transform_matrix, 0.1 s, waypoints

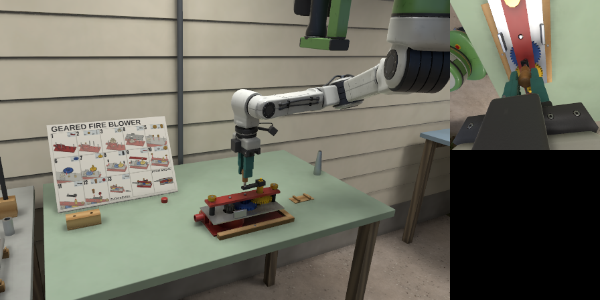R 706 192 174, 1 -5 -100, 100 -1 1, 22. Base. Camera -178 723 609, 84 -43 -33, -45 -89 4
matrix: 0.006 1.000 0.006 0.706 0.999 -0.005 -0.045 0.192 -0.045 0.007 -0.999 0.174; gripper: 0.022
base: 0.000 0.000 0.000

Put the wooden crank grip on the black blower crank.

matrix: 0.006 1.000 0.006 0.705 0.999 -0.005 -0.045 0.192 -0.045 0.006 -0.999 0.171; gripper: 0.011
